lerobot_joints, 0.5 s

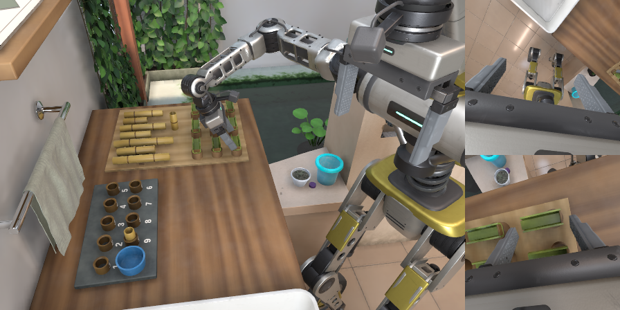R joints 57 90 -72 98 -77 98 -146, 261 -455 61, -42 21 -88, 45 89 -1, 83. L joints 159 12 -133 68 -24 105 -143, 388 109 480, 0 0 -100, 0 -100 0, 110. Torso joints 392. Base. Camera 737 333 748, -40 -66 -64, -85 53 -2
{"right_j1.pos": 56.5, "right_j2.pos": 89.7, "right_j3.pos": -71.6, "right_j4.pos": 98.0, "right_j5.pos": -76.7, "right_j6.pos": 98.4, "right_j7.pos": -145.5, "right_grip.pos": 75, "left_j1.pos": 159.4, "left_j2.pos": 11.8, "left_j3.pos": -132.8, "left_j4.pos": 67.5, "left_j5.pos": -23.7, "left_j6.pos": 105.0, "left_j7.pos": -142.6, "left_grip.pos": 100, "t1.pos": 392.1, "forward.pos": 0.0, "left.pos": 0.0, "turn_left.pos": 0.0}

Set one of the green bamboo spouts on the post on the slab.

{"right_j1.pos": 55.3, "right_j2.pos": 90.1, "right_j3.pos": -72.5, "right_j4.pos": 98.8, "right_j5.pos": -76.9, "right_j6.pos": 96.1, "right_j7.pos": -145.7, "right_grip.pos": 75, "left_j1.pos": 159.4, "left_j2.pos": 11.8, "left_j3.pos": -132.8, "left_j4.pos": 67.5, "left_j5.pos": -23.7, "left_j6.pos": 105.0, "left_j7.pos": -142.6, "left_grip.pos": 100, "t1.pos": 392.1, "forward.pos": 0.0, "left.pos": 0.0, "turn_left.pos": 0.0}
